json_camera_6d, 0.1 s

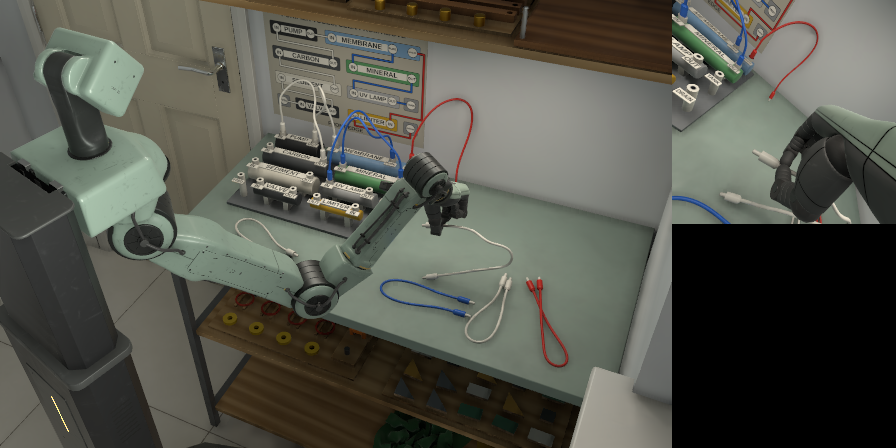R 244 11 1671, 11 79 60, 48 -57 67, 0, tips 24 46 129, 25 61 130, 8 54 76, -13 52 67. Base. Camera 1249, -4 -76 -65
{"arm": {"position": [0.244, 0.011, 1.671], "rotation": [-0.872, -0.209, 0.442, 0.476, -0.573, 0.667], "gripper": 0.000, "thumb": [0.024, 0.046, 0.129], "index": [0.025, 0.061, 0.130], "middle": [0.008, 0.054, 0.076], "ring": [-0.013, 0.052, 0.067]}, "base": [0.000, 0.000, 0.000]}

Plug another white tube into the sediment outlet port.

{"arm": {"position": [0.227, -0.013, 1.655], "rotation": [-0.829, -0.095, 0.551, 0.501, -0.565, 0.656], "gripper": 0.000, "thumb": [0.026, 0.070, 0.114], "index": [0.031, 0.040, 0.114], "middle": [0.008, 0.053, 0.076], "ring": [-0.013, 0.052, 0.067]}, "base": [0.000, 0.000, 0.000]}
